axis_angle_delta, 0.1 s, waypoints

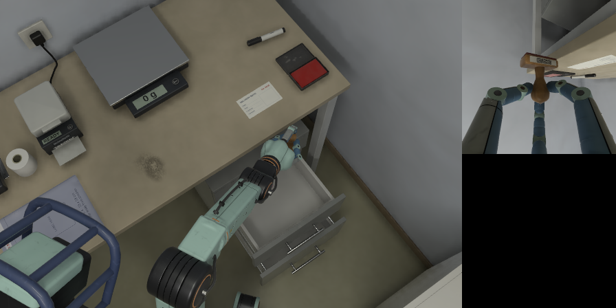R 579 -170 943, 81 -27 -52, 52 75 42, 24, tips 0 -19 146, 20 11 146, -16 10 146. Camera -7 -185 2211, 37 13 -92, 20 -98 -6

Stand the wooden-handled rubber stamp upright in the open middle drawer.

position: -2.0 -2.6 -6.6; rotation: 0.10 0.24 -0.97 1.5; gripper: 1.0; thumb: 0.0 1.1 -0.5; index: -1.5 -1.1 -0.8; middle: 1.2 -0.8 -0.6
